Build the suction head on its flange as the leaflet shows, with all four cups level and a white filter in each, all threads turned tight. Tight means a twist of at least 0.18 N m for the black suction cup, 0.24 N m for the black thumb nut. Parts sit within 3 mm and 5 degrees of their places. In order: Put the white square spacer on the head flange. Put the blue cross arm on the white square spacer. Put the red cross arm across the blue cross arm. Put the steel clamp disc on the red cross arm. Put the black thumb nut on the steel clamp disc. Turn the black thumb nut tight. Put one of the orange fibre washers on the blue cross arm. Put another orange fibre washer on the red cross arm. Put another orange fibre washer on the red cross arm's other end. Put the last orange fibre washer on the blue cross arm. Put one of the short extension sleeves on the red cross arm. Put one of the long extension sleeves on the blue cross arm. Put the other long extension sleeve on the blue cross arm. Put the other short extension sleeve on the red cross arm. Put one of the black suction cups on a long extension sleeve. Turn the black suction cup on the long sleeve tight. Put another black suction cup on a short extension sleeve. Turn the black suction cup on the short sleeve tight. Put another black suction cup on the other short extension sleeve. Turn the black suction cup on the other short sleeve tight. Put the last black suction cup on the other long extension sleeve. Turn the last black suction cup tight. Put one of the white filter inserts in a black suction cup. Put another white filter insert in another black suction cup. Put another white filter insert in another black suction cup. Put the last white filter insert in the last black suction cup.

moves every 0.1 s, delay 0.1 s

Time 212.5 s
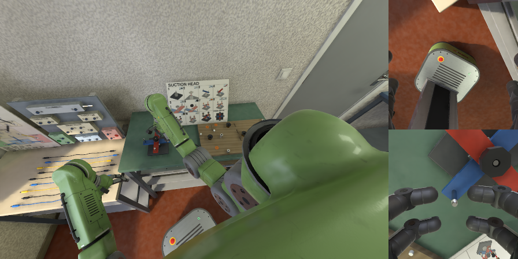C552 R462656360499600501420499560028t518478631i518522631m482521630r482478631e506622305 L405667287500600500544500590126t518574647i518426647m482426647r482574647e447622224 E465552

R551507499500480499500
R551507499500480499500
R551507499500480499500
R551507499500480499500
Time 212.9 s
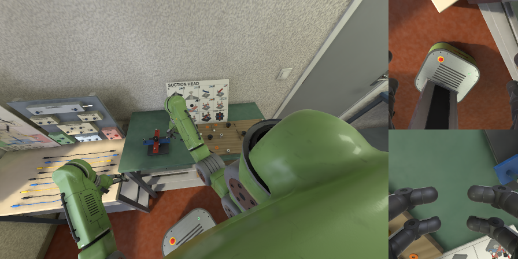C552 R483659360499600500406499535028t518478631i518522631m482522630r482478631e518624298 L405667287500600500544500590126t518574647i518426647m482426647r482574647e447622224 E465552

R551508499499480499500
R551507499499480499500
R551507499500480499500
R551507498500480499500
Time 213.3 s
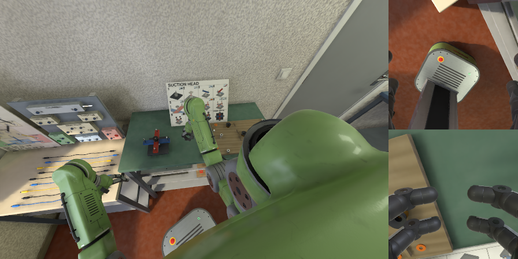C552 R504662360499600500400499507028t518478631i518522631m482522630r482478631e527624292 L405667287500600500544500590126t518574647i518426647m482426647r482574647e447622225 E465552

R551508498500480499500
R550508498500480499500
R550510499500481499500
R543511499500483499500
